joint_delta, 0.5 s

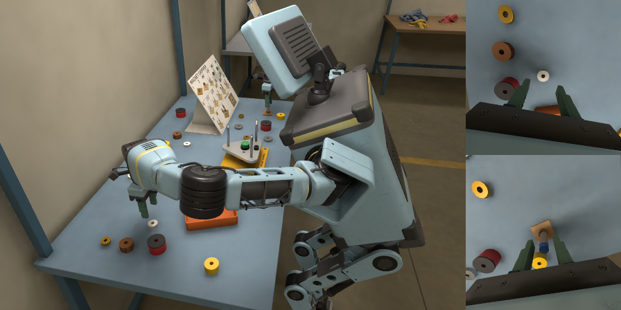R joints 109 91 -78 94 90 -92 8, 401 -603 63, -1 0 -100, -9 -100 0, 37. L joints 140 44 -117 84 -74 79 -139, 582 312 80, 0 0 -100, 10 -100 0, 52. Torso joints 371. Base. Camera 94 932 774, 26 -79 -56, -95 -31 -1

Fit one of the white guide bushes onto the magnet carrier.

R500500500500500500500470 B500500500
